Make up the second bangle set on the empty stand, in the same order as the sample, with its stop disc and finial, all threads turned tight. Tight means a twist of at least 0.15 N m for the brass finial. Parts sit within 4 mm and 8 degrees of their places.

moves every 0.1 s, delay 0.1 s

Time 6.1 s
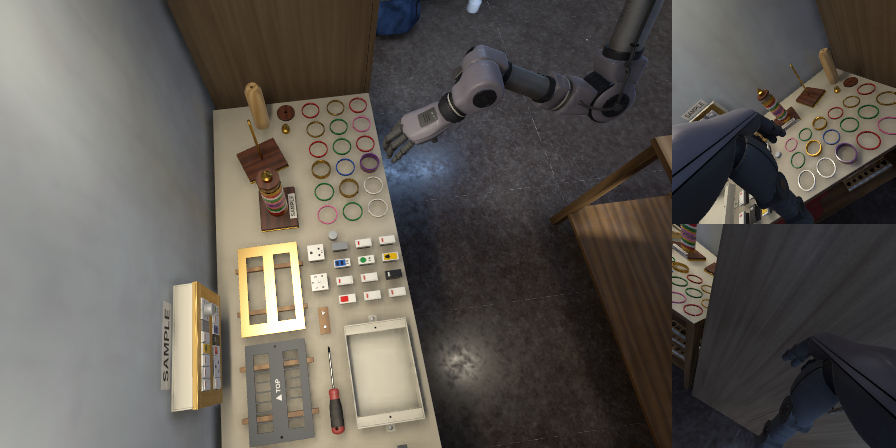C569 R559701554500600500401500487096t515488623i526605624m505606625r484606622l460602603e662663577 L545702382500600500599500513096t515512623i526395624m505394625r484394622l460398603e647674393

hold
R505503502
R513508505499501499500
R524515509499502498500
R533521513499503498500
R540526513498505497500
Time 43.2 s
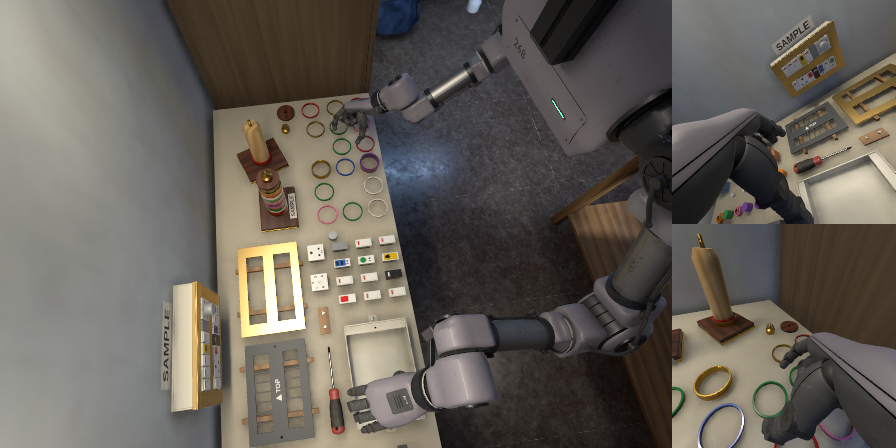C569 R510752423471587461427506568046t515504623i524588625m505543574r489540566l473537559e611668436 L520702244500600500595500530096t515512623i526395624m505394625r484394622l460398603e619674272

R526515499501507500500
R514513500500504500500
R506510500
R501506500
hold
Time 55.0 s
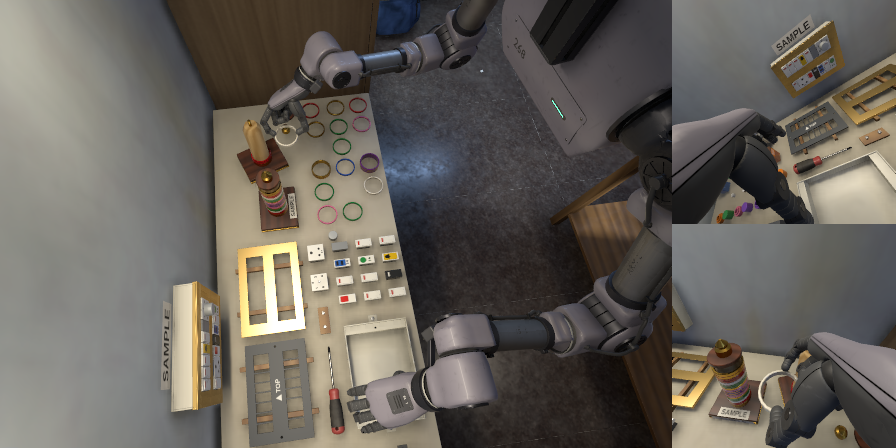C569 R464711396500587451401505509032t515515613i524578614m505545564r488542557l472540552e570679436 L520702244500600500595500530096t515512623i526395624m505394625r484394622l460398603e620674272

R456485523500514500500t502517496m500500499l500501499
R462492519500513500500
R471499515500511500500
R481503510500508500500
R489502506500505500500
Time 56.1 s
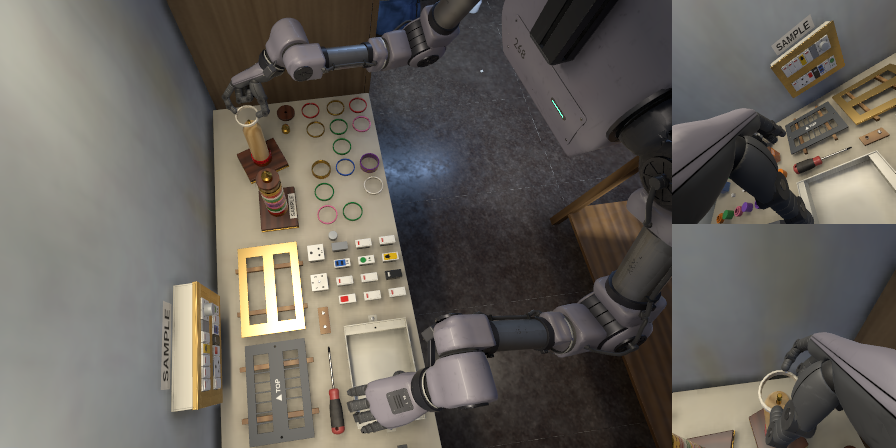C569 R442706407488587451406505533032t515515613i524578614m505545563r488543556l472541551e551677435 L520702244500600500595500530096t515512623i526395624m505394625r484394622l460398603e619674272

R501521502490500502500
R502529502491500501500
R501533501494500501500
R500537500496500501500
R500542500
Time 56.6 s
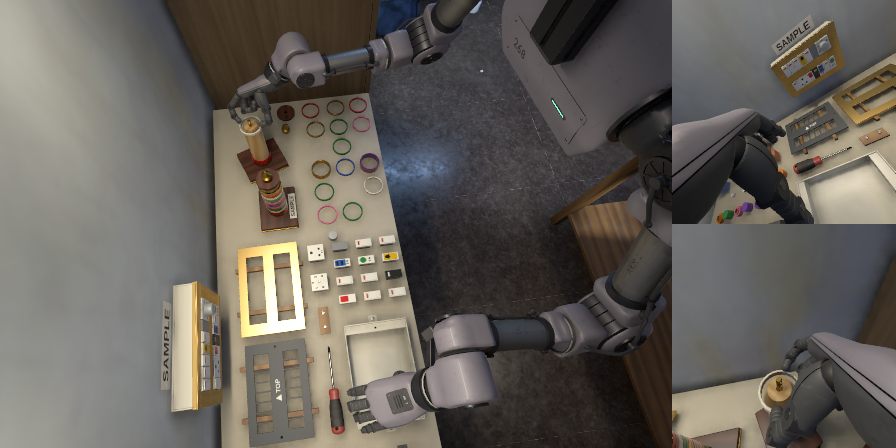C569 R442719407486580441406508532032t515515613i524578614m505545563r488543556l472541551e553677437 L520702244500600500595500530096t515512623i526395624m505394625r484394622l460398603e619674272

R500548500t504517496i499483494m500500499
R500551500
R501547500
R500538500
R500529500
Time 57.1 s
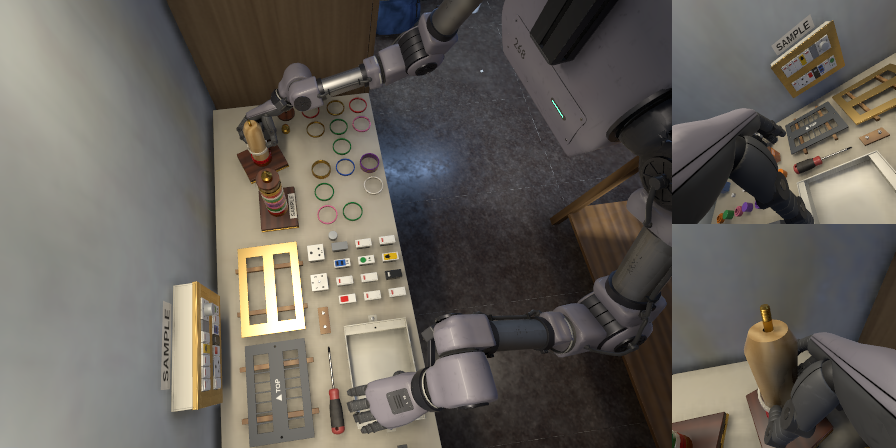C569 R442742407486579440406508532032t516515613i524578614m505545562r488543556l472541551e550678430 L520702244500600500595500530096t515512623i526395624m505394625r484394622l460398603e619674272

R500519501
R500509501
hold
hold
hold
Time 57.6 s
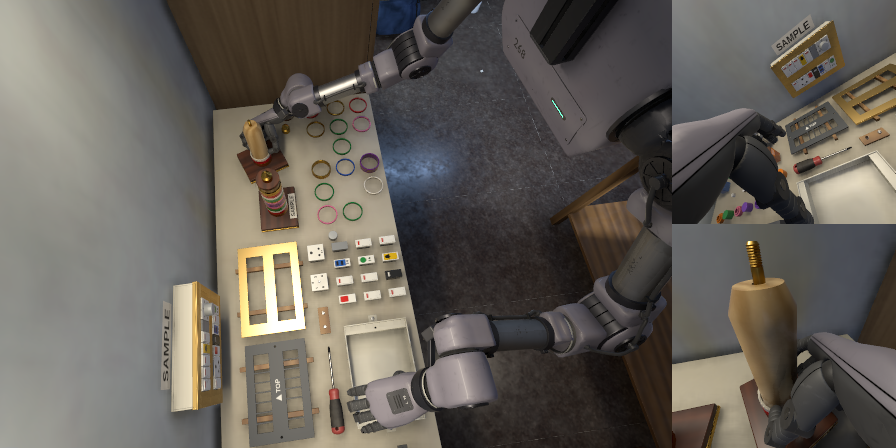C569 R442751407486579440406508532032t516515613i524578614m505545562r488543556l472540551e546677427 L520702244500600500595500530096t515512623i526395624m505394625r484394622l460398603e619674272

R500498500t501509499i499491498
R500497500t500501500i500499500
R500495501t500499501i500501501
R501495504t500499502i500501502
R504495512t500498503i500502503
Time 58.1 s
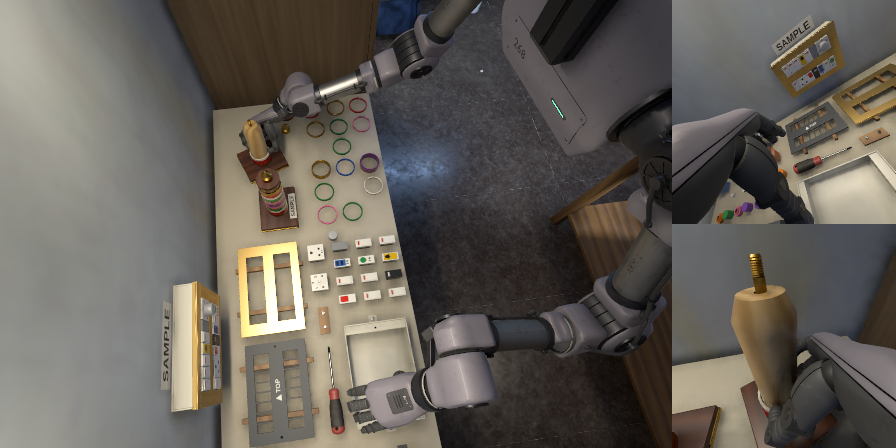C569 R442749407486579440406508532032t516514613i524578615m505545562r488543556l472541551e546677427 L520702244500600500595500530096t515512623i526395624m505394625r484394622l460398603e619674272

R508495522t500494506i501506506m500499505r500498504l500498504
R519495531501503500500t499492509i500506508m500499506r500497506l501497505
R531494534502507499500i500506506m500500507r500498507l501498506
R545497527503510498500t500496503i500503503m500500506r500500505l500499505
R553499520504513498500m500500505r500500504
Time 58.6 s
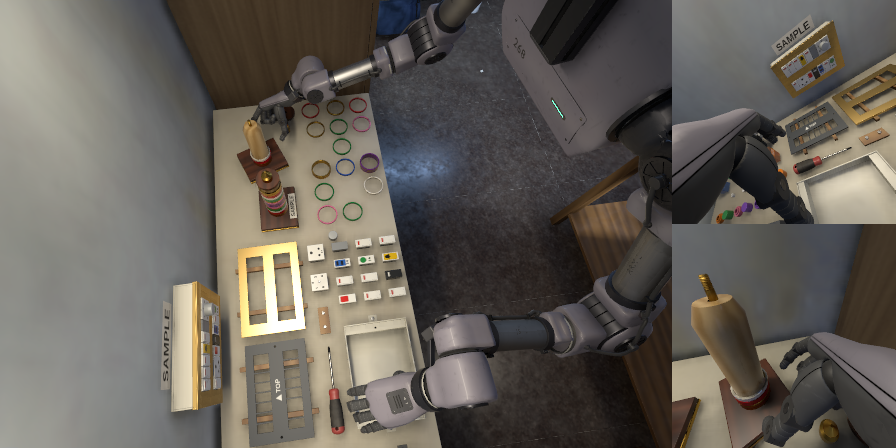C569 R451747421483581443408508539045t515505623i524587624m505544569r489540563l473538557e556677438 L520702244500600500595500530096t515512623i526395624m505394625r484394622l460398603e619674272

R556502515504514498500
R554504514503514499500m500500502
R554507515503514499500
R555510515504514498500
R554513514504514498500
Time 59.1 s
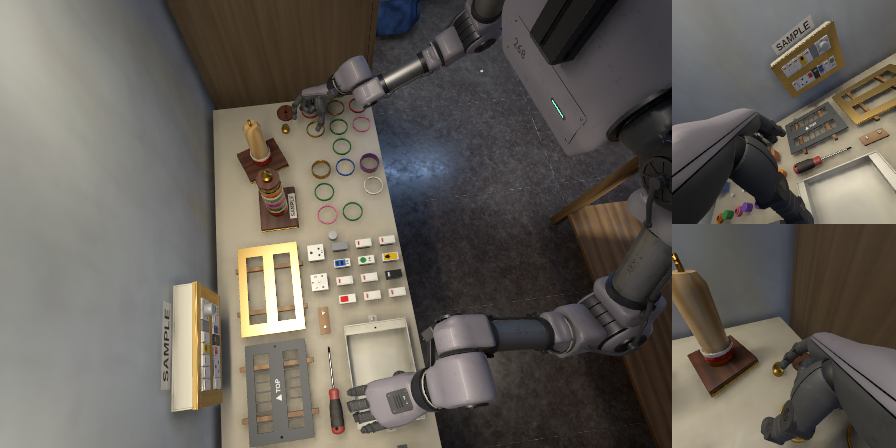C569 R477748431474585454420507559046t515504623i524588625m505544574r489540566l473537559e584675444 L520702244500600500595500530096t515512623i526395624m505394625r484394622l460398603e619674272

R552516514504513499500
R544519512503511499500
R530519508502508499500
R515516504
R506512501
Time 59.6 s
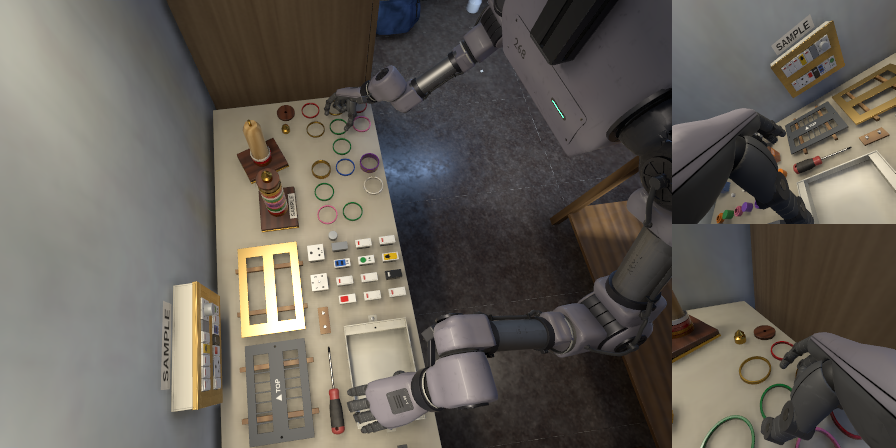C569 R501757439467588467435504576047t515504623i524588625m505544574r489540566l473537559e600670445 L520702244500600500595500530096t515512623i526395624m505394625r484394622l460398603e619674272

R501507501
hold
hold
hold
hold
R500508499t500503495i500497495
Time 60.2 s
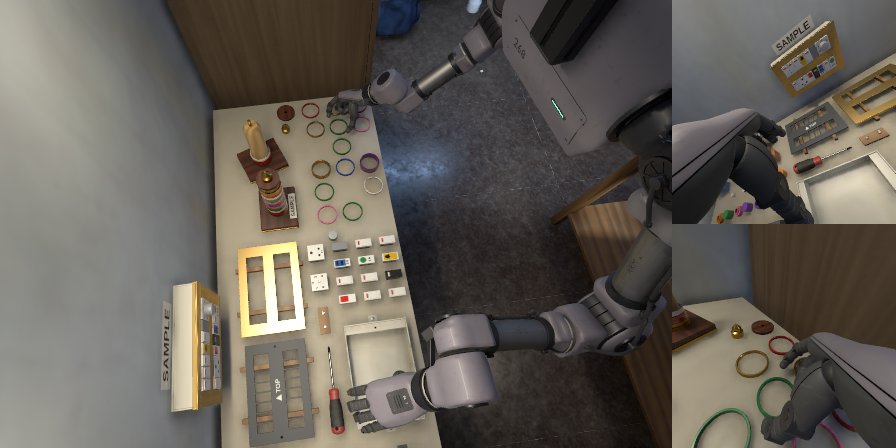C569 R502760440467588467435504576047t515504623i524588625m505544574r489540566l473537559e599671445 L520702244500600500595500530096t515512623i526395624m505394625r484394622l460398603e619674272

R500515499500501500500t500507491i500494491
R500514499i500496493
R500509499t500505493i500496493
R500505500t500503497i500499499
Rt500507500i499493499m500500499r500500499l500500499
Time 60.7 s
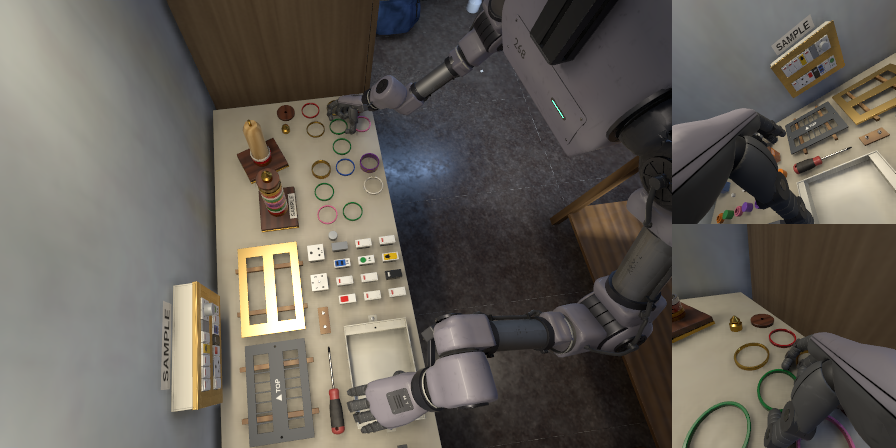C569 R502765439467588467436504576036t515512614i524581615m505544574r489540566l473537559e596672443 L520702244500600500595500530096t515512623i526395624m505394625r484394622l460398603e619674272

R500500500t500504501i500495500m500500498r500500498
R500496500t500504500i500495498m500500497l500500498
R500488500t500504499r500501498
R499479499
R490468496500498500500t501504499i500497499m500500499
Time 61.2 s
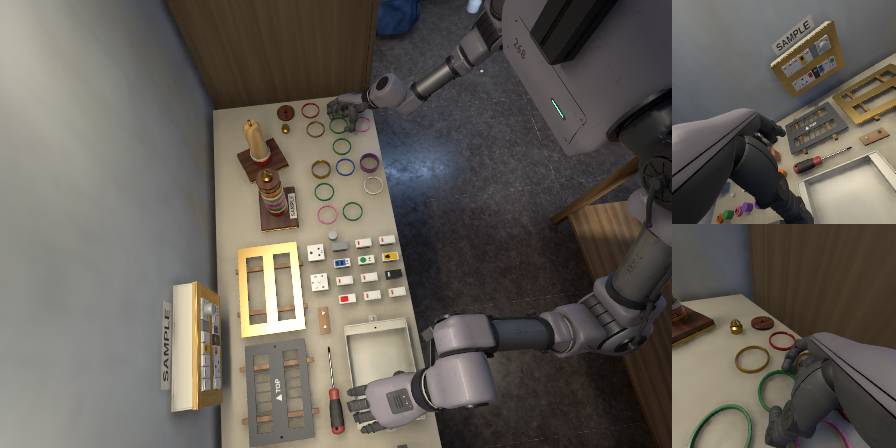C569 R501763439467588467436504576031t515514613i524578614m505544571r489540564l473538557e597672443 L520702244500600500595500530096t515512623i526395624m505394625r484394622l460398603e619674272

R480461491500496500500t501505499i500495499m500500499r500500499l500501499
R471459486499494500500m500500498
R467461483499492500500t500506499i499494498r500500498l500501499
R465463483500492500500t500507499i499493498m500500498l500500499
R464463483500492500500t501508499i500492498r500500498l500500499
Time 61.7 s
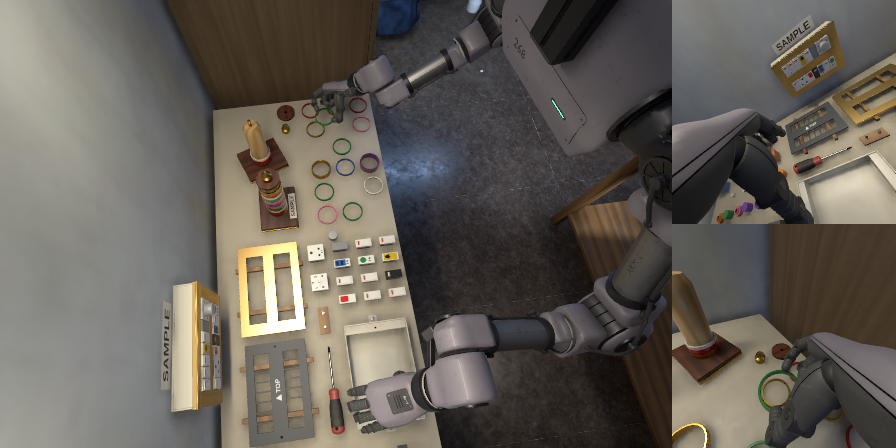C569 R489742432470588463428505569031t515514613i524578613m505544569r489541562l473539556e598671445 L520702244500600500595500530096t515512623i526395624m505394625r484394622l460398603e619674272

R463463482500492501500t501509498i499491498m500500498l500500498
R464464483500492501500t501510498
R463464483500491500500t501511498i499490497r500501499
R462465483500491500500
R461466482499491500500t502512497i499488496m500500498r500501498l500501499
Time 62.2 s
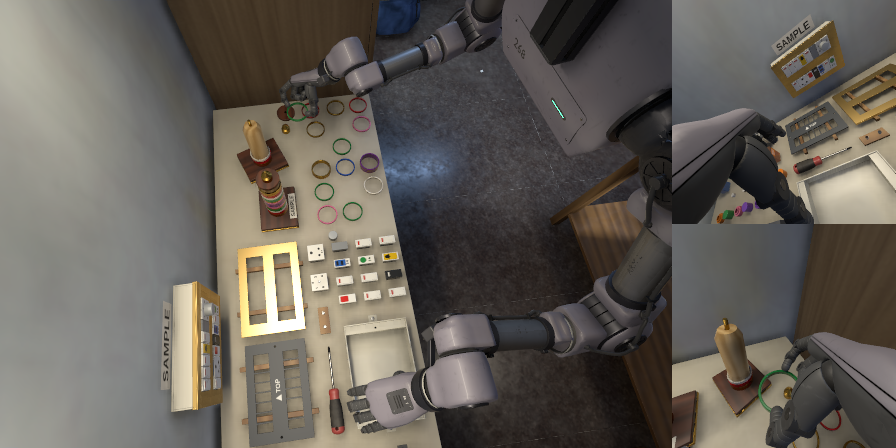C569 R470722422476588458418505558031t514515613i524578614m505544567r488541560l473539554e584675445 L520702244500600500595500530096t515512623i526395624m505394625r484394622l460398603e619674272

R460468481499491500500t502513497i499487496m500501498
R459471481499490501500
R459476480499489501500t503515497i499486496m500501498r500500499l500501499
R463485482500490500500t503516497i499485495r500501498l500501498
R469493486500491500500
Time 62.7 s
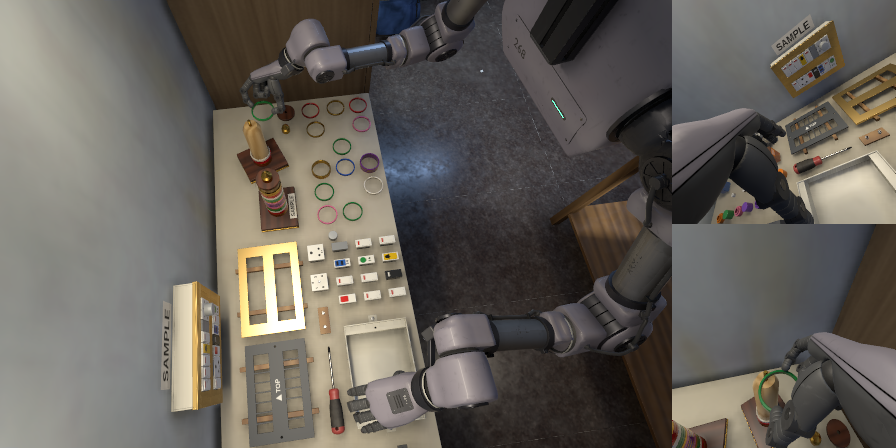C569 R449707411483587453409505541032t515515613i524578614m505545564r488542558l472540552e562677440 L520702244500600500595500530096t515512623i526395624m505394625r484394622l460398603e619674272

R480500490499494500500m500500499
R488502495500496501500
R495502498
R499500499500500500500
hold
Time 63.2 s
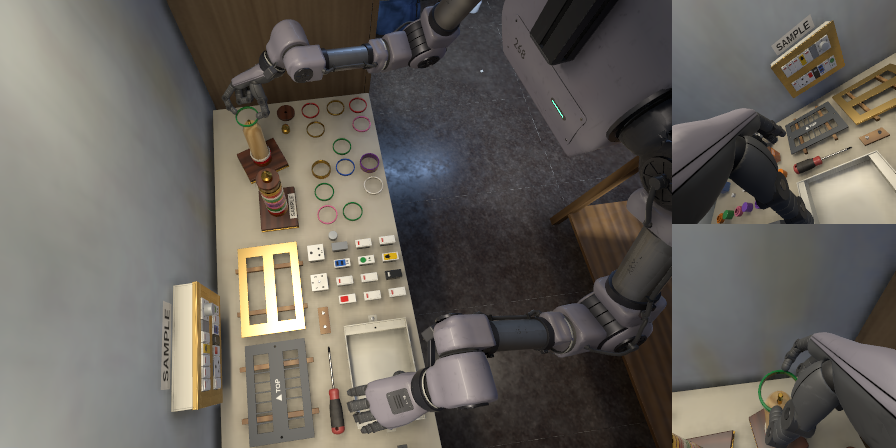C569 R441707407487587452406505533032t515515613i524578613m505545563r488543556l472540551e551677435 L520702244500600500595500530096t515512623i526395624m505394625r484394622l460398603e619674272

R500500500
hold
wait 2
R500510502497500500500
R500520502494500500500
R501528503494500500500
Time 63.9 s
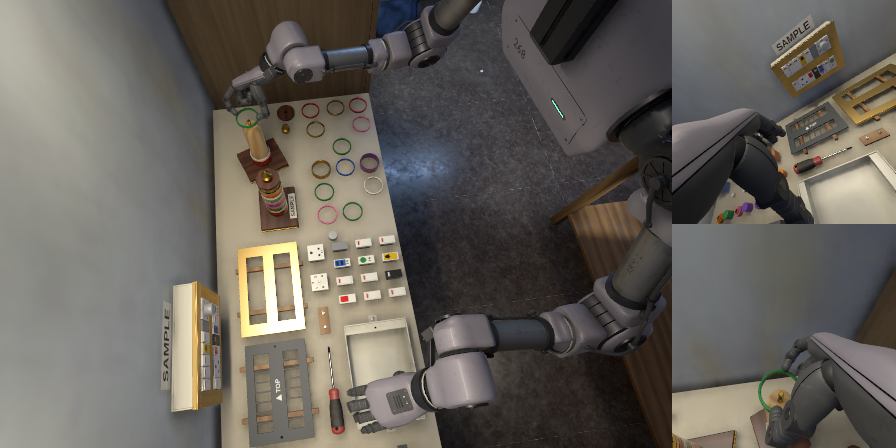C569 R441710407488585449406506534032t515515613i524578613m505545563r488543556l472540551e552677435 L520702244500600500595500530096t515512623i526395624m505394625r484394622l460398603e619674272

R501531502496500500500
R501535501
R500538500
R500543500
R500548500
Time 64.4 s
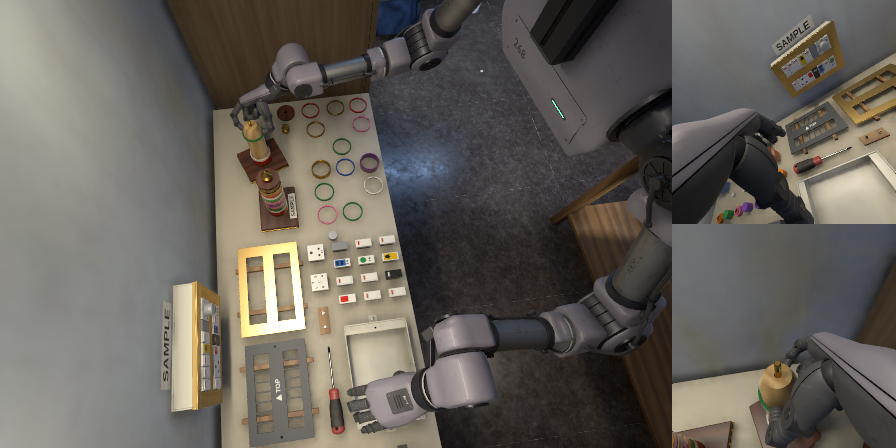C569 R442726407488583445406508533032t515515613i524578613m505545563r488543556l472540551e552678433 L520702244500600500595500530096t515512623i526395624m505394625r484394622l460398603e619674272

R500546500
R500537500
R500526500
R500518500
R500508500
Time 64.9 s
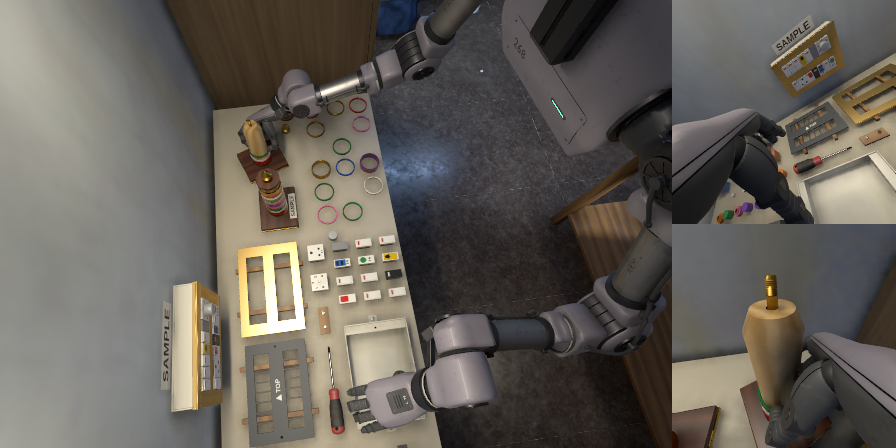C569 R442748407488583445406508533032t515515613i524578613m505545563r488543556l472540551e548678426 L520702244500600500595500530096t515512623i526395624m505394625r484394622l460398603e619674272

hold
hold
R500499500t501508499i499492498
R500497500t500499500i500499500
R500496501t500499501i500501501
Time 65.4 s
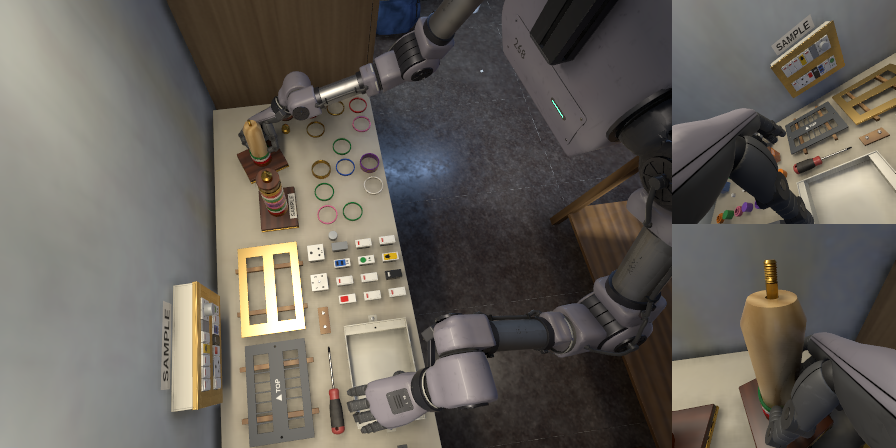C569 R442749407488583445406508533032t515514613i524578614m505545563r488543556l472540551e547678426 L520702244500600500595500530096t515512623i526395624m505394625r484394622l460398603e619674272

R501495504t500499502i500501502
R503494512t500498503i500502503m500500501
R507495520t500494507i500506507m500499505r500498504l500498504
R519497526500499500500t500493508i500506508m500498507r500497506l501497505
R532500526500497500500i500507507m500499507r500497507l501498506
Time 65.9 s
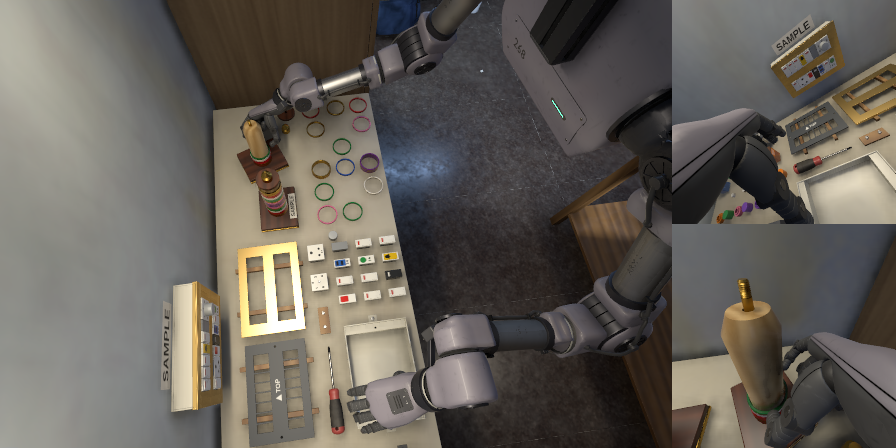C569 R443746412488583445406508533037t515511617i524581618m505545565r488542557l472540552e549678430 L520702244500600500595500530096t515512623i526395624m505394625r484394622l460398603e619674272

R544505517501495500500i500503503m500500506r500499505l500499504
R550508506502494500500t500498501i500502501r500500504l500500503
R554509499502492500500
R554509498502491501500m500500501
R554509499503490501500
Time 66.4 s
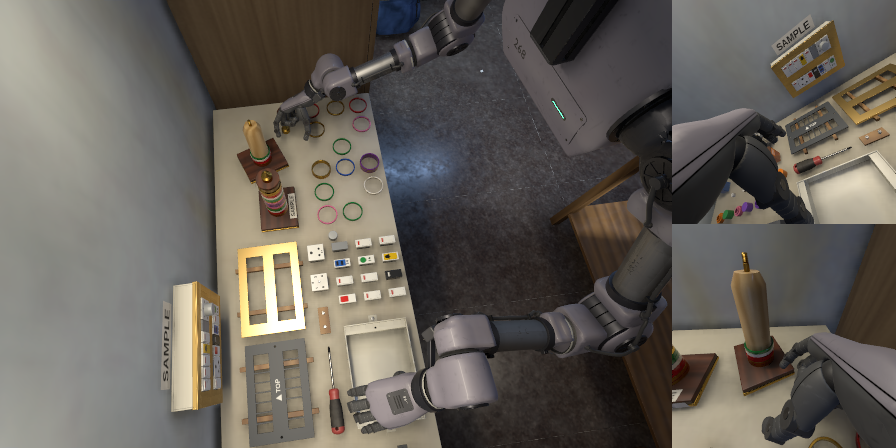C569 R469749420493585447403507523046t515505623i524588625m505544573r489540566l473537559e569676444 L520702244500600500595500530096t515512623i526395624m505394625r484394622l460398603e619674272

R554510499503489500500
R554509499503488500500
R550509499502488500500
R542512499502489500500
R530514499502492500500
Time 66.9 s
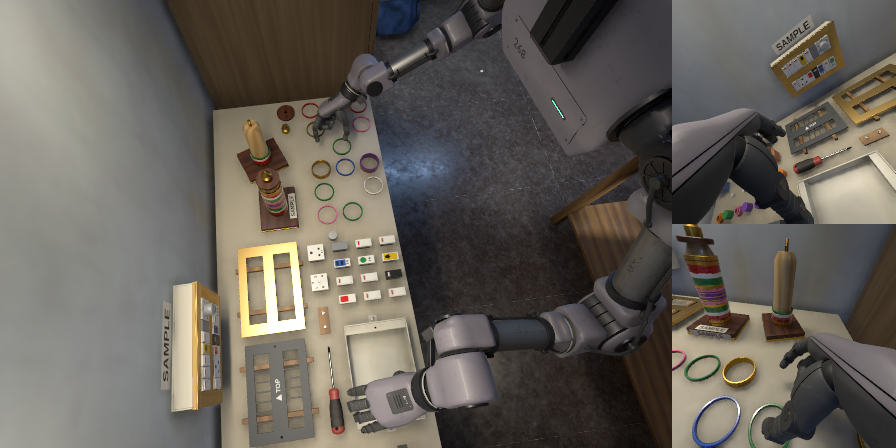C569 R497755421503587452400505503047t515504623i524588625m505544574r489540566l473538559e589671452 L521702244500600500595500530096t515512623i526395624m505394625r484394622l460398603e619674272

R516513500501495500500
R506510500
R500505500500500500500
hold
hold
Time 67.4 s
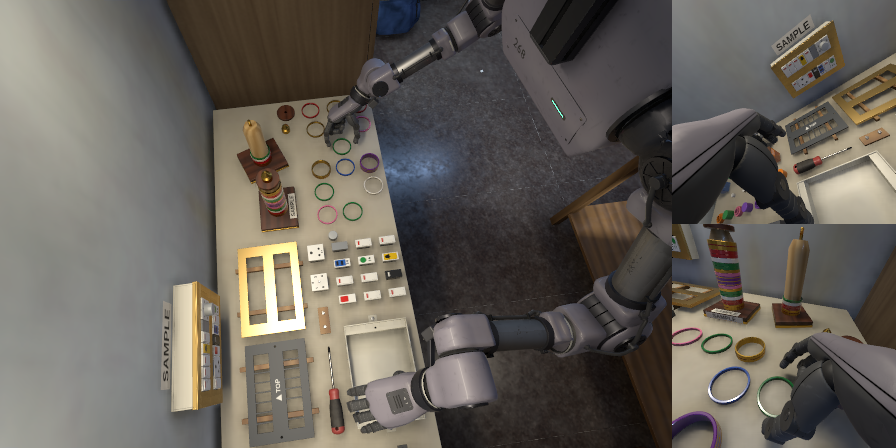C569 R503760421505588453400504497047t515504623i524588625m505544574r489540566l473538559e591670452 L520702244500600500595500530096t515512623i526395624m505394625r484394622l460398603e619674272

hold
hold
R500509499t501503495i500497495
R500516499t501507491i500493491
R500515499i500496493
R500509500t500504493i500496493
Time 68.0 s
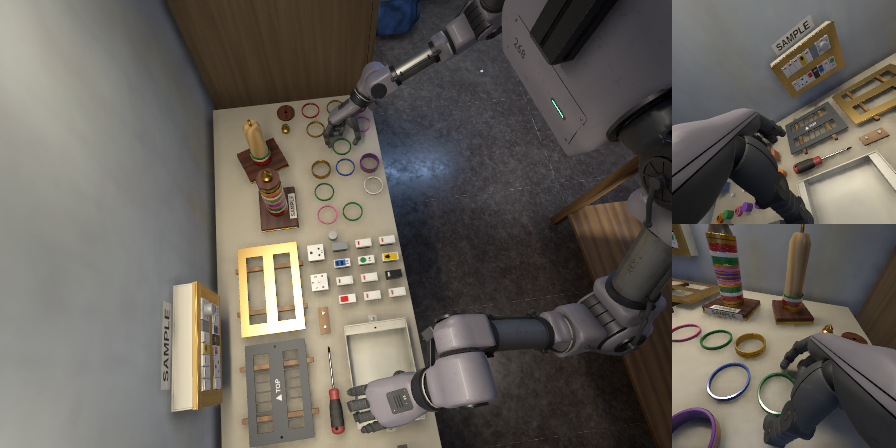C569 R504762421505588453400505497043t515507621i524585622m505544574r489540566l473538559e590671450 L520702244500600500595500530096t515512623i526395624m505394625r484394622l460398603e619674272

Rt500503496i500498497
R500502500t500509500i499491499m500500499r500500499
R500499500t501514500i499486499m500500497r500500497l500500498
R500496500t500508501i499491500
R501489500t500503501i500498500m500500497r500500497l500500498
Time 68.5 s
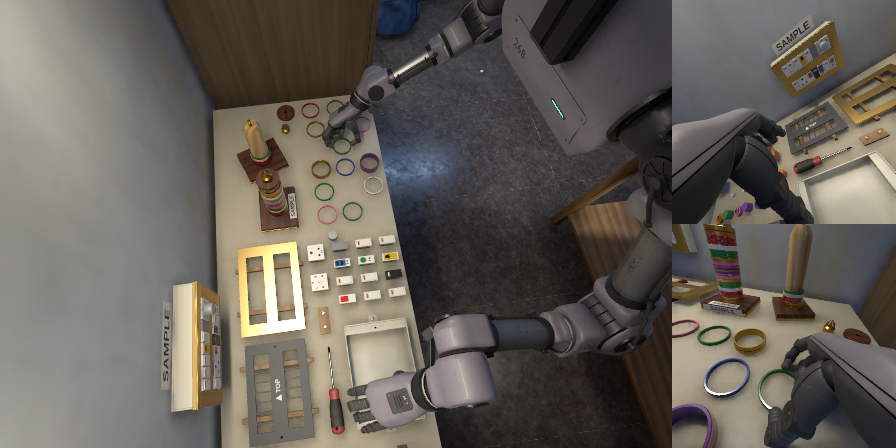C569 R503765421505588453400504497031t516514614i524578615m505544573r489540565l473538559e589672449 L520702244500600500595500530096t515512623i526395624m505394625r484394622l460398603e619674272

R499478500t500503500i500497499r500501498l500501498
R492465501t501504499i500496498
R484457501500501500500t501505498i500495498m500500499
R477454502500502500500t501506498i500494498
R473454502499503500500t501508498i500493498
